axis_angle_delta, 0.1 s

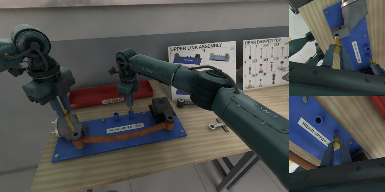R 596 -51 113, 0 0 -100, 85 -52 0, 16. L 470 163 227, -1 1 -100, 83 -55 -1, 16. Base. Head -11 39. Camera 113 -17 538, 76 -15 -63, -20 -98 0

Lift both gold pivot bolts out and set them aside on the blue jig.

right position: 0.0 0.0 0.0; gripper: 3.5
left position: 0.0 0.0 0.0; gripper: 0.0
base: 0.0 0.0 0.0
head: 0.1 0.0
